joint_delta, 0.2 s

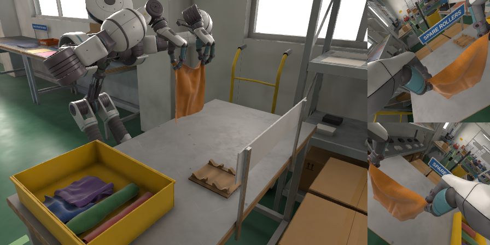R joints 126 37 -65 120 71 -101 67, 644 -30 1189, 0 -2 -100, 99 17 0, 0, tips 22 49 153, 32 62 155, 6 59 153. L joints 127 60 -68 125 77 -91 59, 634 201 1170, -1 -2 -100, -100 9 1, 0, tips 19 -47 153, 31 -61 154, 6 -59 153. Torso joints 388. Base. Camera 1429 -954 1465, -57 71 -42, 78 63 1

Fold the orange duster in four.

R492507495519491492535500t503527488i497480491m501494496 L507494497501497489499500t505470488i497519491m501508495 B500500500
